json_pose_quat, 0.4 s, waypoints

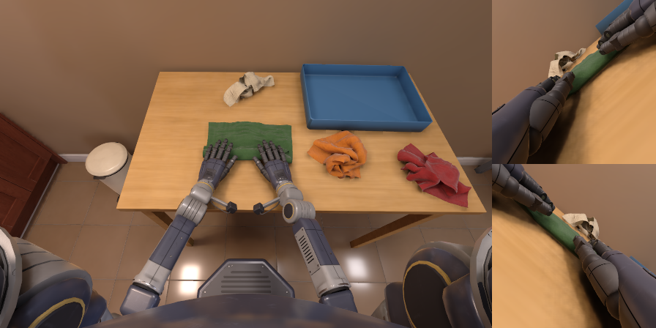R 474 -77 818, 49 13 -86, 83 23 50, 28, tips 55 104 74, 26 142 98, 4 153 102, -18 145 97, -40 123 85. L 477 83 821, 49 -13 -86, -83 23 -50, 29, tips 55 -104 74, 27 -143 97, 4 -153 102, -18 -145 97, -40 -122 86. Base. Head 0 60. Camera 98 0 1522, 50 0 -87, 0 -100 0
{"right": {"position": [0.474, -0.077, 0.818], "rotation": [0.159, 0.586, 0.767, 0.206], "gripper": 0.028, "thumb": [0.055, 0.104, 0.074], "index": [0.026, 0.142, 0.098], "middle": [0.004, 0.153, 0.102], "ring": [-0.018, 0.145, 0.097], "little": [-0.040, 0.123, 0.085]}, "left": {"position": [0.477, 0.083, 0.821], "rotation": [0.161, -0.587, 0.766, -0.205], "gripper": 0.029, "thumb": [0.055, -0.104, 0.074], "index": [0.027, -0.143, 0.097], "middle": [0.004, -0.153, 0.102], "ring": [-0.018, -0.145, 0.097], "little": [-0.040, -0.122, 0.086]}, "base": [0.000, 0.000, 0.000], "head": [0.000, 1.045]}

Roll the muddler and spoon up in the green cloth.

{"right": {"position": [0.496, -0.077, 0.818], "index": [0.026, 0.143, 0.097], "little": [-0.040, 0.122, 0.085]}, "left": {"position": [0.499, 0.083, 0.820], "rotation": [0.158, -0.588, 0.766, -0.205], "gripper": 0.030, "thumb": [0.055, -0.103, 0.074], "little": [-0.039, -0.121, 0.087]}}
